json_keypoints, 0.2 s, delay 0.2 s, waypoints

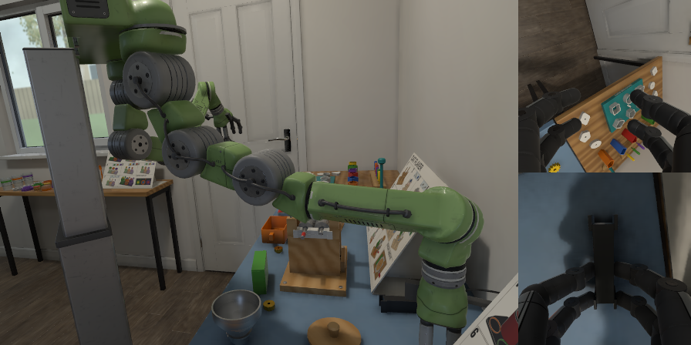R 374 -652 25, 0 0 -100, -85 -52 0, 13, tips 18 -14 145, 18 15 145, -18 17 146, -18 -17 146. L 511 427 320, 52 28 -81, 72 37 59, 51, tips 19 34 146, 18 -33 147, -18 -34 146, -18 34 146. Base. Camera -75 -926 466, 45 87 -21, 88 -47 -8
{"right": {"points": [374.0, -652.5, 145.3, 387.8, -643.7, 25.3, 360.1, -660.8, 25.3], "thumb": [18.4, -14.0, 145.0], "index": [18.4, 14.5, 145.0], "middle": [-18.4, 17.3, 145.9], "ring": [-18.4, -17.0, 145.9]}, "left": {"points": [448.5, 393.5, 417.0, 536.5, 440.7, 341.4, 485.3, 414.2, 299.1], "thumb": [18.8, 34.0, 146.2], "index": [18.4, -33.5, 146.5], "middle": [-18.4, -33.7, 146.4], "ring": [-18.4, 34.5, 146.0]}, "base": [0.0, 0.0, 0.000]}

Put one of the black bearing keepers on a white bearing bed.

{"right": {"points": [374.0, -651.9, 155.1, 382.8, -646.4, 35.1, 365.6, -656.9, 35.1], "thumb": [18.4, 8.4, 133.4], "index": [18.4, -17.7, 126.4], "middle": [-18.4, -19.1, 124.7], "ring": [-18.4, 20.4, 123.7]}, "left": {"points": [448.5, 393.2, 417.2, 536.5, 440.4, 341.6, 485.2, 413.8, 299.2], "thumb": [18.8, 34.2, 146.2], "index": [18.4, -33.5, 146.6], "middle": [-18.4, -34.0, 146.4], "ring": [-18.4, 35.5, 146.1]}, "base": [-0.1, 0.1, 0.000]}
